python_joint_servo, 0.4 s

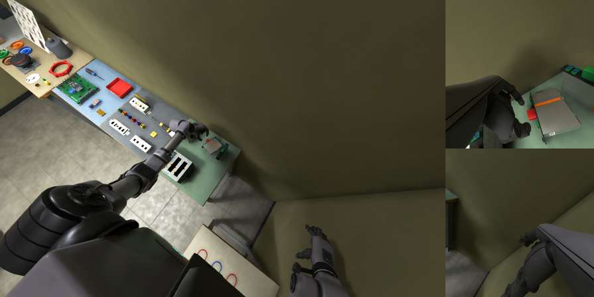R joints -38 21 142 6 -65 18, 284 -312 1120, 0 0 -100, 100 0 0, 96, tips 15 -12 123, 26 105 124, 5 106 125, -16 106 122, -40 102 103. L joints 8 21 71 45 -51 -17, 482 376 930, -9 -25 -96, -99 9 7, 21, tips 15 -22 124, 23 -71 125, 5 -43 74, -11 -40 66, -27 -38 59. Torso joints 721. Base. Camera 206 32 1809, 30 21 -93, 57 -82 0
right.servo_j([-0.669, 0.374, 2.471, 0.100, -1.141, 0.320])
right.gripper.move(0.096)
right.move_thumb(0.015, -0.012, 0.123)
right.move_index(0.026, 0.105, 0.124)
right.move_middle(0.005, 0.106, 0.125)
right.move_ring(-0.016, 0.106, 0.122)
right.move_little(-0.040, 0.102, 0.103)
left.servo_j([0.133, 0.366, 1.235, 0.788, -0.886, -0.294])
left.gripper.move(0.021)
left.move_thumb(0.015, -0.022, 0.124)
left.move_index(0.023, -0.071, 0.125)
left.move_middle(0.005, -0.043, 0.074)
left.move_ring(-0.011, -0.040, 0.066)
left.move_little(-0.027, -0.038, 0.059)
torso.move(0.721)
base.move(0.000, 0.000, 0.000)

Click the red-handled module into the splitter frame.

right.servo_j([-0.668, 0.375, 2.470, 0.103, -1.141, 0.321])
left.servo_j([0.229, 0.349, 1.090, 0.849, -0.892, -0.384])
left.gripper.move(0.020)
left.move_thumb(0.015, -0.021, 0.124)
left.move_little(-0.028, -0.037, 0.059)
